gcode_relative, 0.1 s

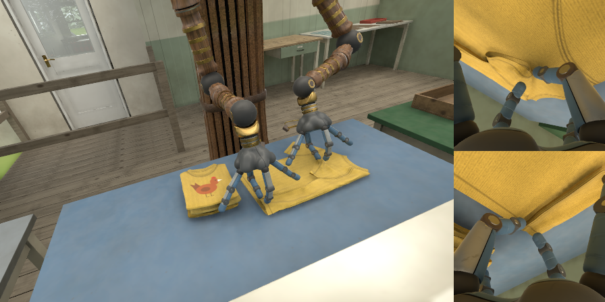R 584 -182 35, 34 3 -94, 94 8 34, 25, tips 0 -22 179, 143 0 160, 0 22 179, -146 0 157. L 493 126 35, 50 0 -87, -87 0 -50, 25, tips 0 22 179, 146 0 158, 0 -22 179, -145 0 158. Base. Camera 1093 -437 586, -81 24 -54, 35 93 -11

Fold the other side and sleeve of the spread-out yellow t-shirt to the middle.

T1 G91 G1 X-0.7 Y-0.2 Z0.7 A0.0 B0.0 C0.2 S24.4
T2 G91 G1 X0.2 Y-0.1 Z0.5 A0.0 B0.5 C0.2 S24.6
